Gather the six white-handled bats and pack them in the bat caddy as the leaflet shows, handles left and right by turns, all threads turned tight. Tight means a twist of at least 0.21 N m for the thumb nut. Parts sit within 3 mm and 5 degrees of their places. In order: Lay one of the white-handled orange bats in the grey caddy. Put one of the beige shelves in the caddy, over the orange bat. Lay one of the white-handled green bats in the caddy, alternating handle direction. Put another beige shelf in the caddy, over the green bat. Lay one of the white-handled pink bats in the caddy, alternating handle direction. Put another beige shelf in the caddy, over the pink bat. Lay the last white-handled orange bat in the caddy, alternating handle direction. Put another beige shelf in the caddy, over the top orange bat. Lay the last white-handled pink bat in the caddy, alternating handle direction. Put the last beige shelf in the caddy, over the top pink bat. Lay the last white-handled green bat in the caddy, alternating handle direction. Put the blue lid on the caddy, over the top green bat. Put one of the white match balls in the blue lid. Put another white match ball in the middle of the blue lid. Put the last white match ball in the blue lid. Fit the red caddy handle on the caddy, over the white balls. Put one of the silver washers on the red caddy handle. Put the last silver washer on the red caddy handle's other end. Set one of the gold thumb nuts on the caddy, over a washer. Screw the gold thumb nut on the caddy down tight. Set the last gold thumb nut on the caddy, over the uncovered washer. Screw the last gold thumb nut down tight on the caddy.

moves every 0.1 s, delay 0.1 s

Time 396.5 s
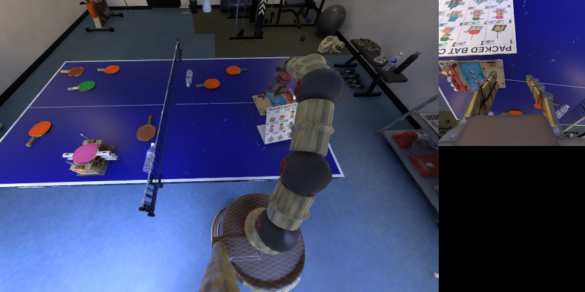C561 R585679446493595530403500478068e566571330 E497560

B507471500
B506478501
B504484501
B502491500
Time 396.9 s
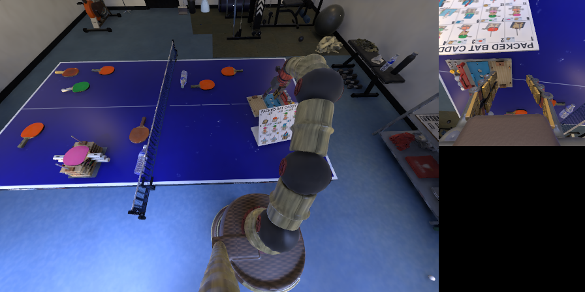C561 R585679446493595530403500478068e566571330 E497560

hold
hold
hold
hold
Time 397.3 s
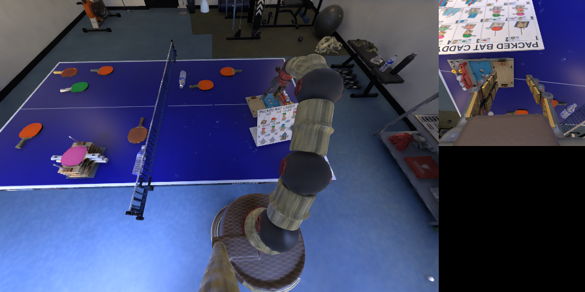C561 R585679446493595530403500478068e567571330 E497560

hold
B502500500
B507499498
R498498499 B514498497
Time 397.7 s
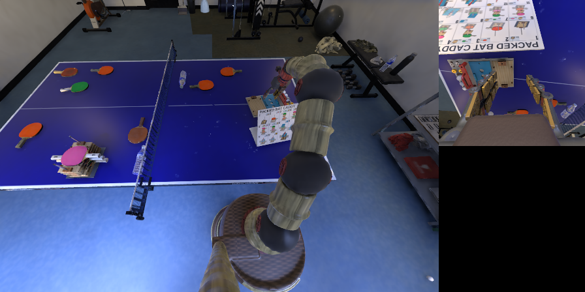C561 R586679446493595530403500478068e567571331 E497560

B521498496
B526498494
B527497494
B524497495
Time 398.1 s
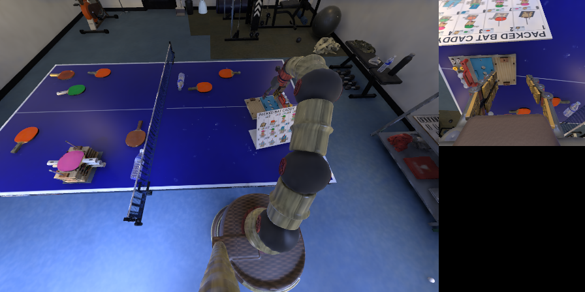C560 R585679447493595530403500478068e567572332 E497560

B519498496
B511499497
hold
hold
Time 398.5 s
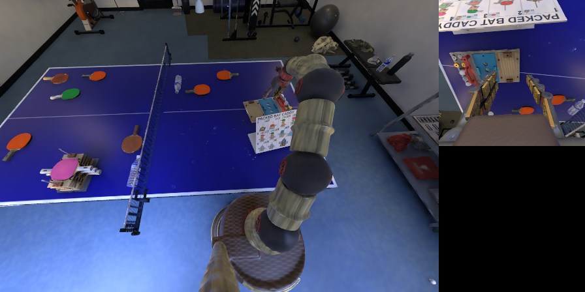C561 R585679445493595529403500478068e567570328 E497560

hold
hold
hold
hold
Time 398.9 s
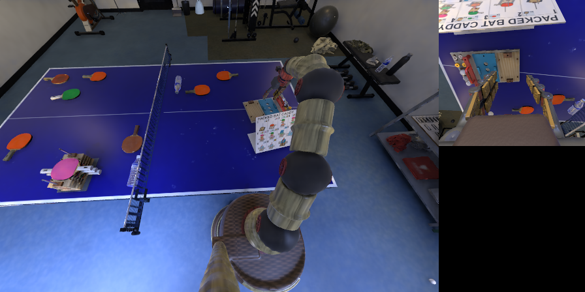C561 R585679446493595530403500478068e567571331 E497560

hold
hold
R499503501
R500511506
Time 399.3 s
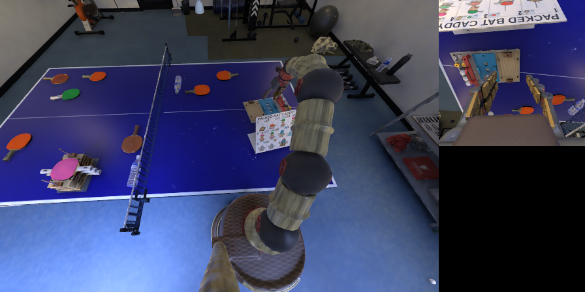C561 R585679446493595530403500478068e567571330 E497560

R501523513
R501532518
R501540521
R501544520
